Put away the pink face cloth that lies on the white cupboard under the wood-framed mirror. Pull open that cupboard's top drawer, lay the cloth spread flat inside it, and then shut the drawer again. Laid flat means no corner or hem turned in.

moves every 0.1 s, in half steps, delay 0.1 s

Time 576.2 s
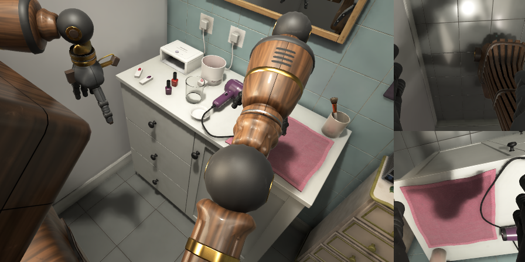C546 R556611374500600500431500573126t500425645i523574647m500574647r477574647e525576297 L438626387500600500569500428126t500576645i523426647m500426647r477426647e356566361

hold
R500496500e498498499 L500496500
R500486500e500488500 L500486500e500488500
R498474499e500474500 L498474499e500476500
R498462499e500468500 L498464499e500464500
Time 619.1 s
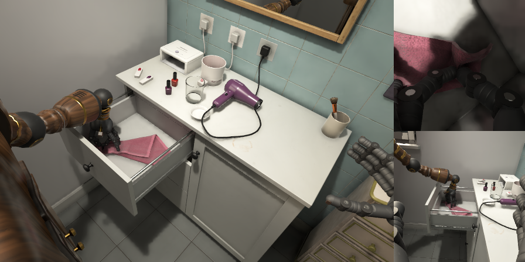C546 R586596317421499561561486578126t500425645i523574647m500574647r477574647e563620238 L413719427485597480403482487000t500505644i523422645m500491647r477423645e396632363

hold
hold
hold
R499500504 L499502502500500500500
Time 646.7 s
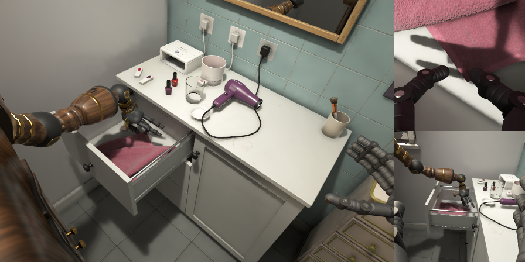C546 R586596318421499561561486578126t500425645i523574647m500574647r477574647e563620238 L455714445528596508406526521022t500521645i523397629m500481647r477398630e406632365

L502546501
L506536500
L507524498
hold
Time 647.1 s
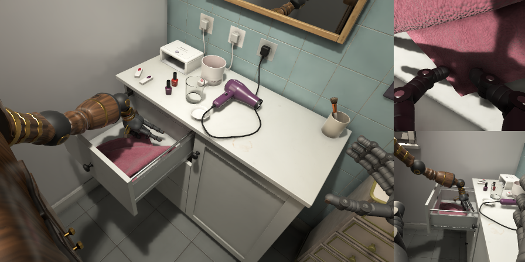C546 R586596318421499561561486578126t500425645i523574647m500574647r477574647e563620238 L455722446529595510406526521021t500519644i523397629m500481647r477398630e412631366

Lt500502501
hold
Lt500503502
L496508502501498498500
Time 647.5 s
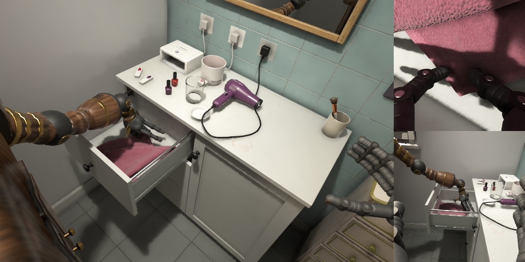C546 R586596317421499561561486578126t500425645i523574647m500574647r477574647e563620238 L456722446529595511406526521020t500519644i523397629m500481647r477398630e413631366

L488506511507496498500t500504502
L480506523511496499500
L475504532516494500500t500506503
L472502539520492501500t500507503
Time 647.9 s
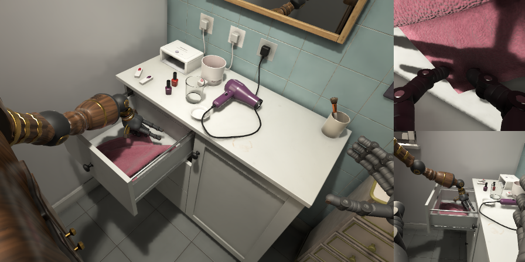C546 R586596318421499561561486578126t500425645i523574647m500574647r477574647e563620238 L454722450529594517405525521019t500517644i523397629m500481647r477398630e412632366

L469502542521492503500t500508503
L468500543521492503500
L469500542520492504500t500507502
R500500503 L470500538517494504500t500505501
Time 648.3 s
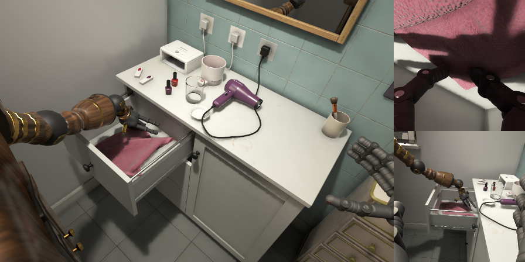C546 R586596317421499561561486578126t500425645i523574647m500574647r477574647e563620238 L448722459526591533404520519023t500522646i523397629m500481647r477398630e410631366

L474496530516498503500
L478496523514500502500t500502500
L486498517511504502500
L491498511509504502500t500497499
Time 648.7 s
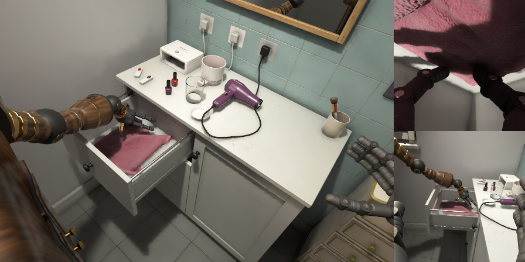C546 R586596318421499561561486578126t500425645i523574647m500574647r477574647e563620238 L442721466523587544403516519027t500525647i523397629m500481647r477398630e409631367

R500500500 Lt500496499
R501500498 L502500501t500496499
R498498499 L498498499t500497499
R497498497 L501498498
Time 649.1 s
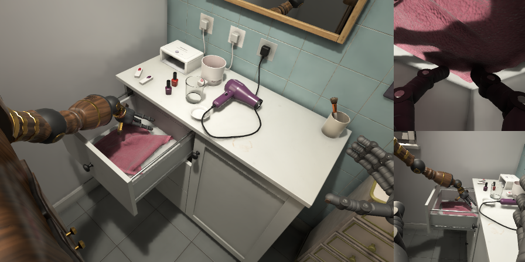C546 R586596318421499561561486578126t500425645i523574647m500574647r477574647e563620238 L441721467523586546403515521023t500522646i523397629m500481647r477398630e409631367

hold
hold
R504500498 L502478501
L501456498499502502500
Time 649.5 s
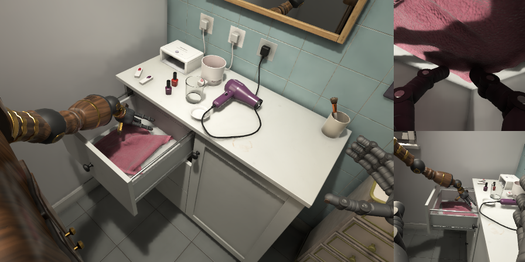C546 R586596318421499561561486578126t500425645i523574647m500574647r477574647e563620238 L442721467523586546403515521022t500521645i523397629m500481647r477398630e409631367

L499436486492510509500
L501426472486518519500
L503430450477528533500
R499500502 L503446429471534546500
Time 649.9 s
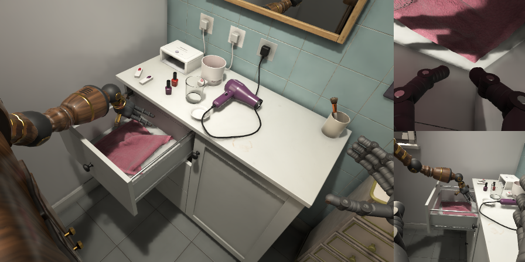C546 R586596318421499561561486578126t500425645i523574647m500574647r477574647e563620238 L442707462518591537405506530022t500521645i523397629m500481647r477398630e400632364

L504468416468536552500
L506488407470536553500
R500498497 L504502403470536553500
R500500503 L504510400469536555500
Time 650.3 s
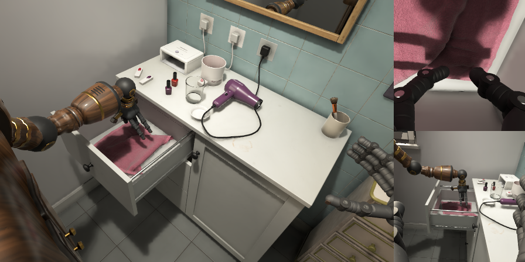C546 R586596317421499561561486578126t500425645i523574647m500574647r477574647e563621237 L442702443488598516419481555022t500521645i523397629m500481647r477398630e403634362

L506516402470534553500
L506518407472530550500
R498498499 L504520419476526543500
L505524436480520533500
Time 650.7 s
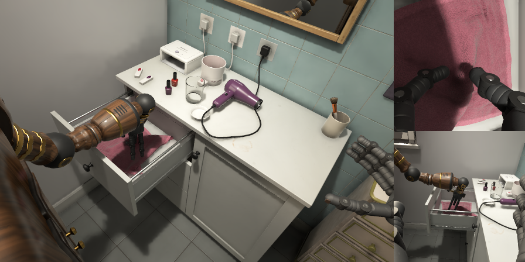C546 R586596318421499561561486578126t500425645i523574647m500574647r477574647e563620238 L442705423455589503444469577022t500521645i523397629m500481647r477398630e417641354

L503536463489512519500
L500544487
R498498499 L503536497
R501498498 L503524500
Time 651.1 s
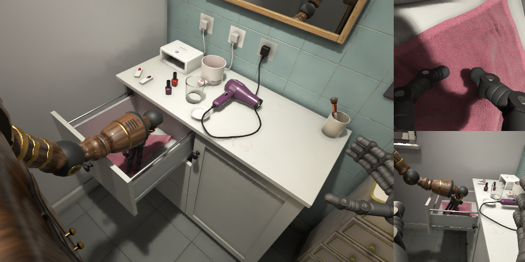C546 R585596318421499561560486578126t500425645i523574647m500574647r477574647e563620238 L442713416444583501454469583022t500521645i523397629m500481647r477398630e424643349

R503500497 L503516500
L503510500
hold
hold
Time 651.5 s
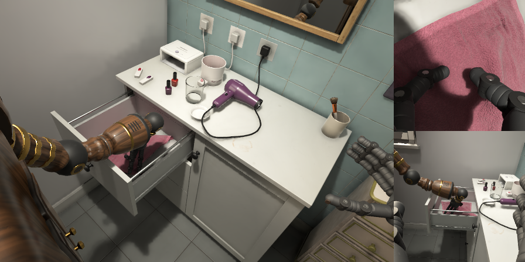C546 R586596318421499561561486578126t500425645i523574647m500574647r477574647e563620238 L443716416444583501454469583022t500521645i523397629m500481647r477398630e427642350

hold
L497502500
L497504500
hold
R500498500 L500502497
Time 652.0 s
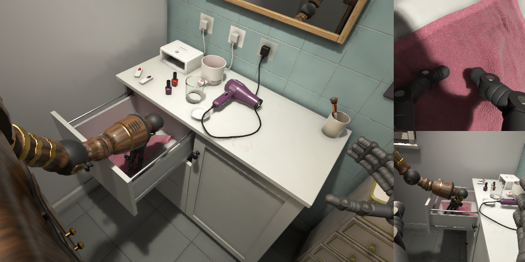C546 R586596318421499561561486578126t500425645i523574647m500574647r477574647e563620238 L443716416445583501454469583022t500521645i523397629m500481647r477398629e427642350

L504500490496498502500
L506500481492498506500
L505502473489498509500
L503504466485496511500
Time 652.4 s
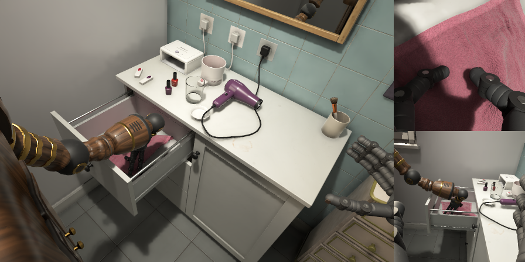C546 R586596318421499561561486578126t500425645i523574647m500574647r477574647e563620238 L443717414443582498454471584022t500521645i523397629m500481647r477397629e428642350

L500502463485494511500
L496502462485496511500
L492504467488496511500
L489502472489496509500
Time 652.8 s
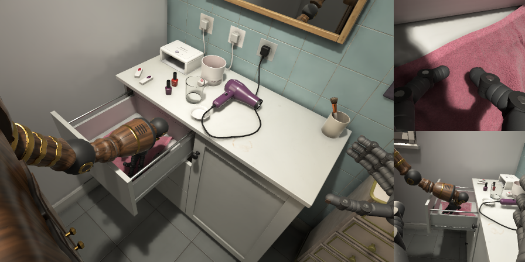C546 R586596318421499561561486578126t500425645i523574647m500574647r477574647e563620238 L443717406437577487454476585022t500521645i523397629m500481647r477397629e432641350

L490502478491496508500
R497498497 L490502481492498506500
L494500489r500500499
L497500497
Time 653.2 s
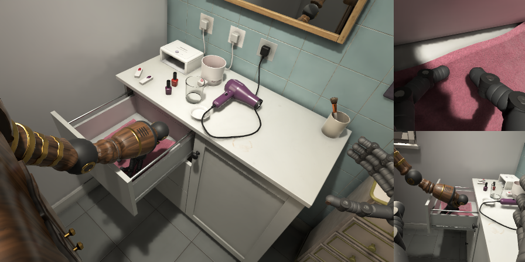C546 R586596317421499561561486578126t500425645i523574647m500574647r477574647e563620237 L441718401433572480453480586022t500521645i523397629m500481647r477397629e434640350

hold
hold
Lr500497496
Lr500497496
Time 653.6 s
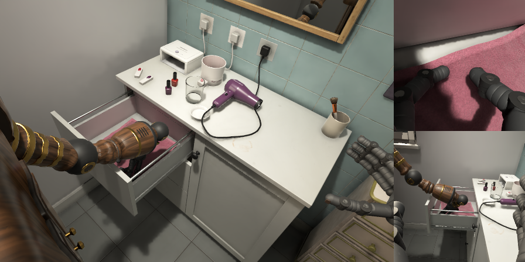C546 R586596318421499561561486578126t500425645i523574647m500574647r477574647e563620238 L441718401433571480453480586022t500521645i523397629m500481647r477400631e434640350

Lr500497495
L500498500r500496494
L502480501r500495493
L503462505501500498500r500494492
R500498500 L507460519507500485500r500496496
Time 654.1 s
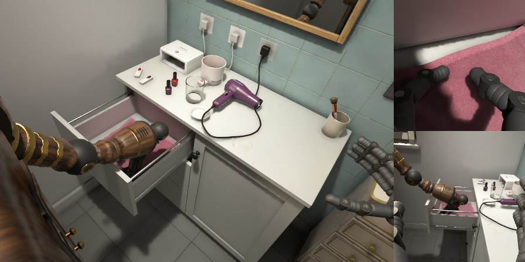C546 R586596318421499561561486578126t500425645i523574647m500574647r477574647e563620238 L441716401433571480453480586022t500521645i523397629m500481647r477400631e433641350

L511468533513502469500r500498498
L514468536517502459500r500499499
L514464530521500455500
L513454519523498451500
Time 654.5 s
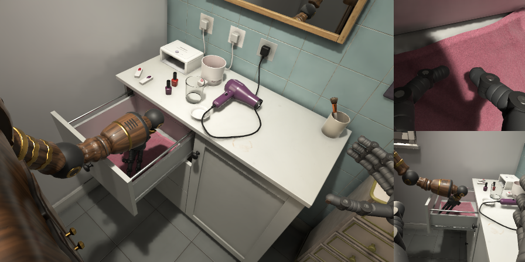C546 R586596318421499561561486578126t500425645i523574647m500574647r477574647e563620238 L444709407448585487450482585022t500521645i523397629m500481647r477399631e422644348

L509440505522496453500
L507430495521494455500r500496497
L504422483521492455500
L504414471522492453500r500498498
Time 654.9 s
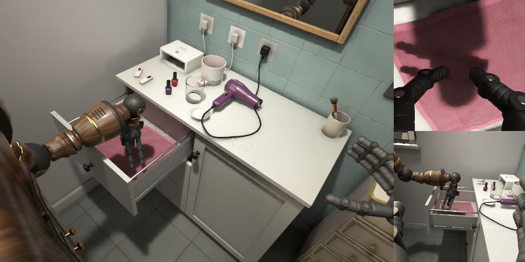C546 R586596318421499561561486578126t500425645i523574647m500574647r477574647e563620238 L447697409481598503442486581022t500521645i523397629m500481647r477399631e398644347

L502416464521494457500
L500424460516494463500
L500432457515494468500
L503444460512496474500
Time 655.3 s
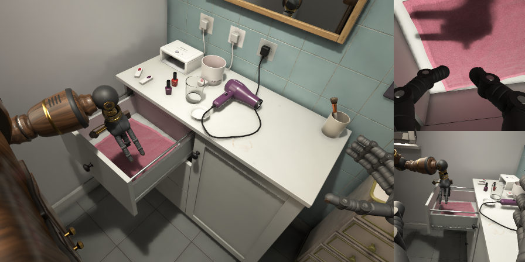C546 R586596318421499561560486578126t500425645i523574647m500574647r477574647e563620238 L448679402511598518435493576022t500521645i523397629m500481647r477397629e368630349

L506454463510500479500
L504460464509502484500
L500464463508504488500
L500474466505504491500
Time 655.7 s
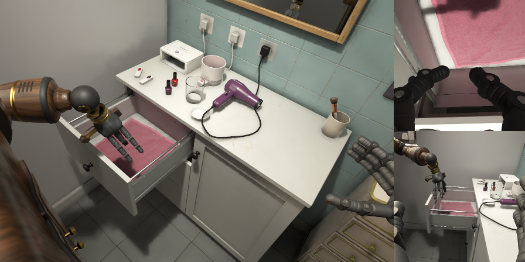C546 R586596318421499561561486578126t500425645i523574647m500574647r477574647e563620238 L449668394526593526434497575022t500521645i523397629m500481647r477397629e351605357

L501486480
R499500502 L500496494
hold
hold
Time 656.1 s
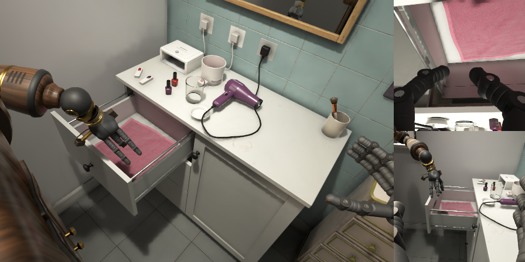C546 R586596318421499561561486578126t500425645i523574647m500574647r477574647e563620238 L449665389530591528435498576022t500521645i523397629m500481647r477397629e350588365

hold
L490492475491500508500t500498500m500502500
L478488449480500517500t500495500m500506500
L466490429476500522500t500495500
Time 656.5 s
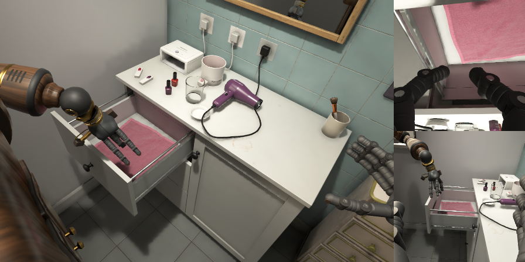C546 R586596318421499561561486578126t500425645i523574647m500574647r477574647e563620238 L448664387528593525435499576022t500521645i523397629m500481647r477397629e350585367

L457498415475502523500t500495500m500506500e517450526
L450514412476506522500t500495500m500506500e514466517
R499500502 L453532420481506516500t500495500m500506500e517456520
L469540450493506502500t500495500m500506500e514472515
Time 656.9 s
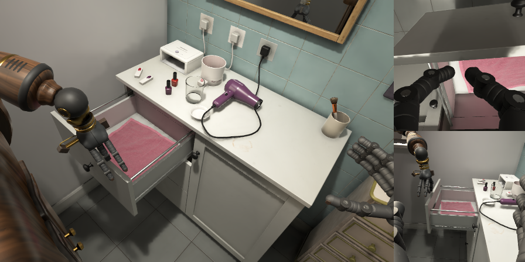C546 R586596317421499561561486578126t500425645i523574647m500574647r477574647e563620238 L440665369513599508436502577009t500515645i523397629m500488647r477397629e353574372

R502500501 L490538475504506493500t500495500m500506500e500494500
L495536485509508487500t500495500e497504497
L493536486510508485500m500502499e483520483
L495536488512508484500t500491496i500502502m500515493r500502502e444568436
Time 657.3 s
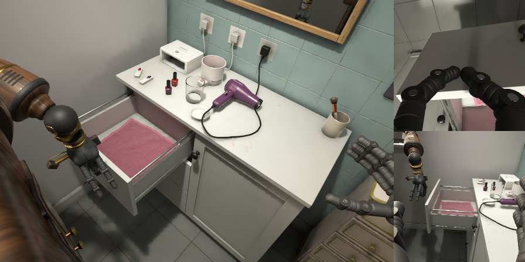C546 R586596318421499561561486578126t500425645i523574647m500574647r477574647e563620238 L436673362516598508440503580000t500510645i523397629m500494647r477397629e355571374

L499540492518508476500t500480489i500504504m500531481r500506505e430580413
L500540497523508470500t500487493i500506505m500521488r500506505
L500532503524510473500t500494497i500506505m500510495r500506505
L502522504520508477500t500499499i500506505m500504498r500506505
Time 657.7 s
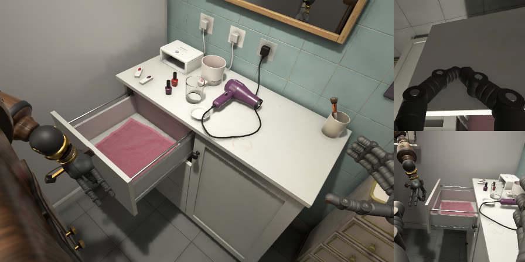C546 R586596318421499561561486578126t500425645i523574647m500574647r477574647e563620238 L435682360533592519446502584000t500508644i523400632m500496646r477402633e343584358

L502510504t500499499i500506505m500504498r500506505
L503502503m500504498r500504503
L503500503501500498500i500501500r500499499
Li500498498
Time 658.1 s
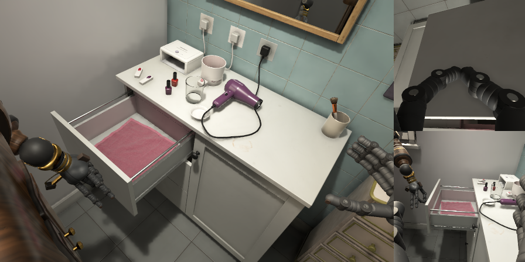C546 R586596318421499561561486578126t500425645i523574647m500574647r477574647e563620238 L436684361543587525449500586000t500509645i523407637m500495647r477408638e338589349

L498500499500500500500t500498499i500497497r500496497
hold
R499500502 Li500495496r500496497
L500500503m500503498
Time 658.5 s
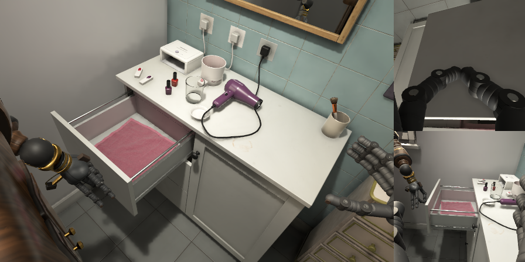C546 R586596318421499561561486578126t500425645i523574647m500574647r477574647e563620238 L436685361543586525449500586000t500510645i523410639m500495647r477407638e337590348

L508508512
L517516520501500498500
L520514523
L522506524501500496500
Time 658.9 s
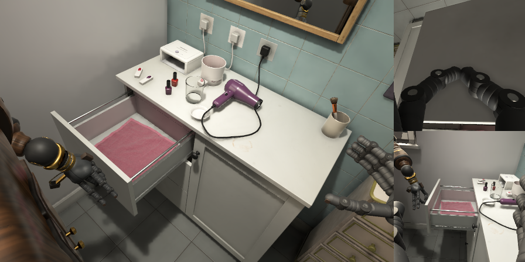C546 R586596318421499561561486578126t500425645i523574647m500574647r477574647e563620238 L438686364544586526449500586000t500509645i523410639m500495646r477406636e337597342

L526502531501500496500i500495496
L533500539504500495500t500493496i500494496m500514493r500498498
L540500548505500494500t500482489i500495496m500530480r500498499
R502500501 L548500557505500491500t500473480i500498498m500541464r500501500
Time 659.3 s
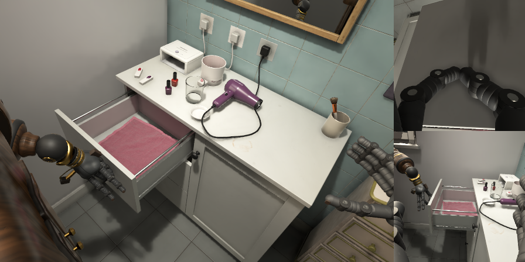C546 R586596317421499561561486578126t500425645i523574647m500574647r477574647e562620237 L443688370546585527449500586000t500508644i523409638m500495646r477406636e339607336

R503500503 L557498568505500491500t500479486i500504503m500534474r500505504
L562498575506500490500t500486491i500507504m500526482r500507504
L567498579508500488500t500493495i500507504m500518489r500507504
L567498579506500490500t500499499i500506504m500509496r500507504
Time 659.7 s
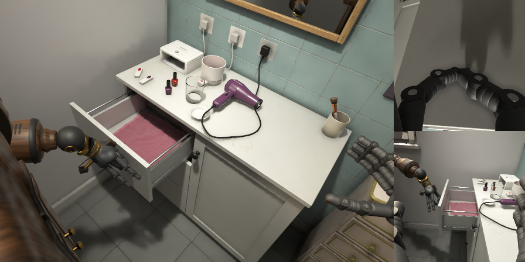C546 R586596318421499561561486578126t500425645i523574647m500574647r477574647e563620238 L454688384551581530449501586000t500506642i523412641m500495645r477410639e348622333

L565498577506500490500t500509503i500485489m500495503r500484488
L565498577506500490500i500481486m500494503
L562498578506500490500t500508502
L559498575508500491500m500499500
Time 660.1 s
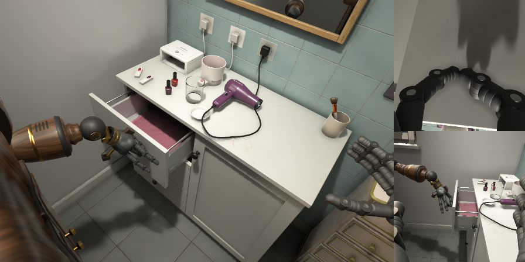C546 R586596318421499561561486578126t500425645i523574647m500574647r477574647e563620238 L468688400557576533449501586000t500509642i523406636m500492647r477403634e364636334

L556500570508500491500t500505502m500501500
L551500563505500491500m500502499
L544500556504498493500t500502500i500501500m500510495r500501501
L541500551505498494500t500489494i500505504m500528483r500505505
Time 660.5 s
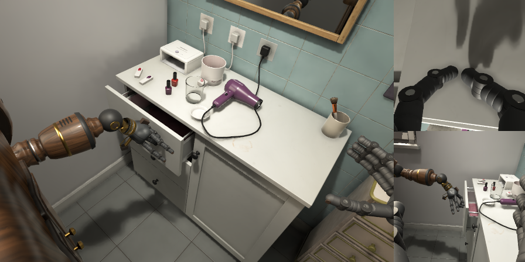C546 R586596318421499561561486578126t500425645i523574647m500574647r477574647e563620238 L481688415562570535450501586003t500511642i523398630m500491647r477397629e380643338

L536500544505500494500t500478487i500506505m500539469r500506505
L533498539504500495500t500477485i500506505m500537468r500506505
L527498534504500495500t500483490i500506505m500529477r500506505
L522498527t500490494i500507505m500521485r500506505
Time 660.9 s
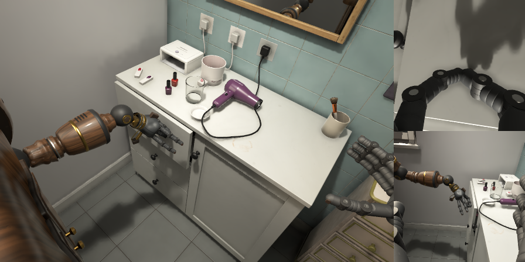C546 R586596318421499561561486578126t500425645i523574647m500574647r477574647e563620238 L489688425565566538449500586000t500509641i523404634m500499643r477403634e391645342

L516500519501500498500t500497498i500507504m500513492r500507505
R500500500 L514502515501500498500t500502500i500507504m500504497r500507505
R500500500 L509500508t500508502i500507504m500494502r500507505
Li500507504r500503502
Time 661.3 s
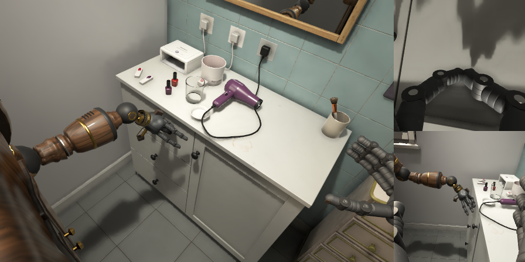C546 R586596318421499561561486578126t500425645i523574647m500574647r477574647e563620238 L492688430566564539449500586000t500511641i523412640m500498643r477410639e397645344

Lt500495498i500503502m500513492r500496497
Lt500483491m500531477
Lt500477487i500501501m500535470r500498498
R500500500 Lt500482489i500506503m500528477r500505503
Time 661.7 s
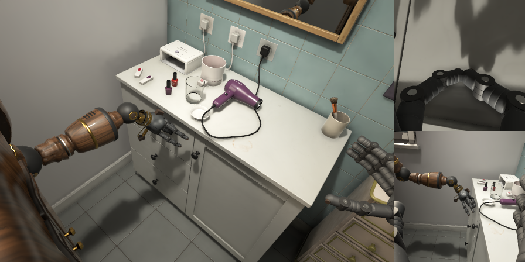C546 R586596318421499561561486578126t500425645i523574647m500574647r477574647e563620238 L493688430566564539449500586000t500511640i523417643m500499642r477410639e397645344

Lt500489494i500507503m500521485r500507504
Lt500495497i500507503m500513492r500507504
Lt500502500i500507503m500505497r500507504
Lt500508503i500507503m500496503r500507504
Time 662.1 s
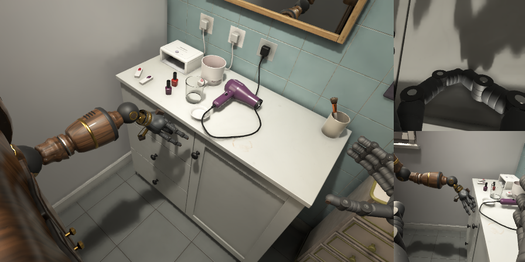C546 R586596318421499561561486578126t500425645i523574647m500574647r477574647e563620237 L493688430566564539449500586000t500510639i523423646m500499642r477416642e397645344

L499500502t500510503i500502501m500492504r500505502
Lt500506502i500492496m500498501r500497498
Lt500492496i500487494m500519487r500494496
Lt500479489i500490495m500536471r500495497
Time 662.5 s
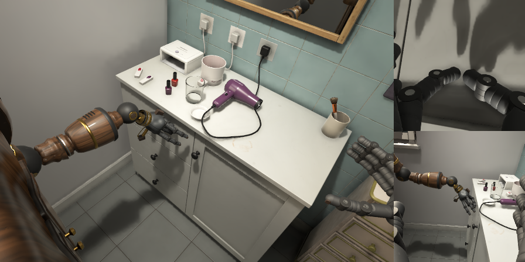C546 R586596318421499561561486578126t500425645i523574647m500574647r477574647e563620238 L493688430566564539449500586002t500514639i523426647m500493645r477421645e397645344

R500500500 Lt500478488i500497499m500533472r500500499
Lt500484492i500506503m500525481r500507503
Lt500491495m500518488
Lt500497498i500507503m500510494r500507503
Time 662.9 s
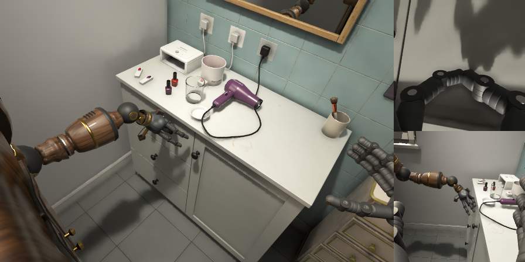C546 R586596317421499561561486578126t500425645i523574647m500574647r477574647e563620237 L493688430566564539449500586000t500511638i523418644m500500641r477419643e397645344

Lt500503501i500507503m500502499r500507503
Lt500509503i500507503m500493504r500507503
R499498502 Lt500509504i500500499m500491505r500499500
Lt500505502i500491495m500498501r500490496
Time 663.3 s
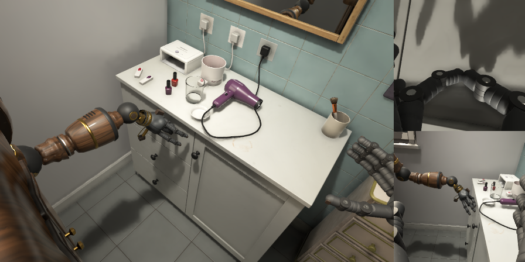C546 R586596317421499561561486578126t500425645i523574647m500574647r477574647e563620237 L493688430566564539449500586000t500513639i523427647m500497642r477427647e397645344

Lt500491497i500486494m500520487r500487494
Lt500479489i500490496m500537471r500491496
Lt500477487i500499499m500533472r500499499
Lt500483491i500505503m500525481r500507503
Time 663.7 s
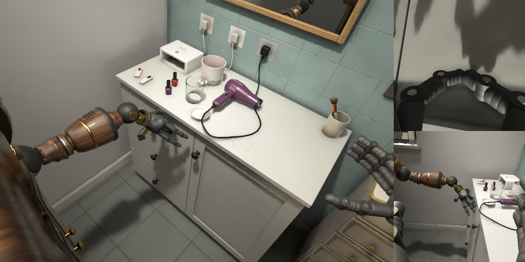C546 R586596318421499561561486578126t500425645i523574647m500574647r477574647e563620238 L493688431566564539449500586000t500512639i523416642m500500641r477417643e397645344

Lt500490495i500507503m500518488
Lt500496498i500507503m500510494r500507503
Lt500502501i500507503m500501500r500507503
Lt500509503i500507503m500492504r500507503
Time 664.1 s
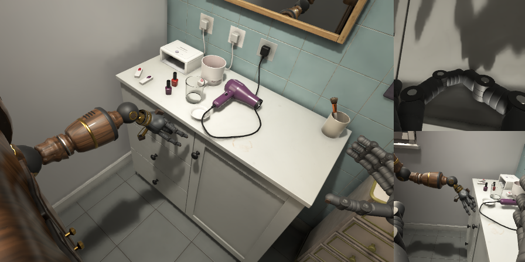C546 R586596318421499561561486578126t500425645i523574647m500574647r477574647e563620238 L493688431566564539449500586000t500511639i523423645m500499641r477423645e397645344

Lt500510504i500501500m500491505r500499500
Lt500505502i500491496m500499501r500490496
Lt500491497i500487494m500521487r500487494
Lt500479489i500491496m500537470r500491496
